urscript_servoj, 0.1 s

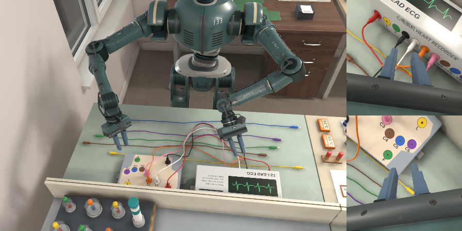R joints 76 51 -81 81 82 -67 -26, 587 -298 142, 29 17 -94, 79 -59 14, 25. L joints 86 29 -120 104 31 -83 -57, 537 188 90, 68 36 -64, 47 -88 -1, 26. Torso joints 489. Base. Camera 1301 48 1145, -66 -12 -74, -13 99 -4
servoj([1.3340, 0.8976, -1.4177, 1.4052, 1.4373, -1.1706, -0.4529]) # right
rq_move(196) # right
servoj([1.5092, 0.5011, -2.0956, 1.8140, 0.5356, -1.4494, -0.9967]) # left
rq_move(196) # left
set_torso([0.489])
set_base([0.000, 0.000, 0.0000])

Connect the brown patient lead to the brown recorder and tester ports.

servoj([1.3800, 0.9256, -1.4799, 1.4115, 1.3523, -1.3368, -0.5680]) # right
rq_move(184) # right
servoj([1.4742, 0.4955, -2.0535, 1.7836, 0.6150, -1.6002, -0.8917]) # left
rq_move(184) # left
set_base([0.000, 0.000, -0.0001])
